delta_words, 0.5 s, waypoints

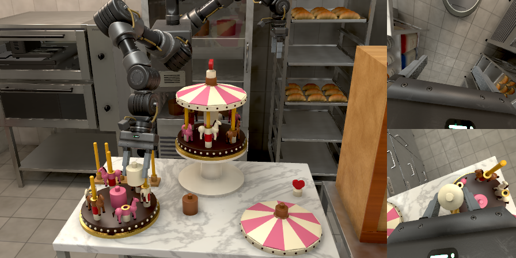R -185 570 981, -12 86 -49, -97 0 25, 51. L 379 392 1763, 0 100 0, -1 0 100, 110. Base. Camera 755, -1 40 92, 100 2 0

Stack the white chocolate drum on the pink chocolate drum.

R left 51 up 14 away 42 cw 22 close 4 L right 0 tipaway 0 B500500500
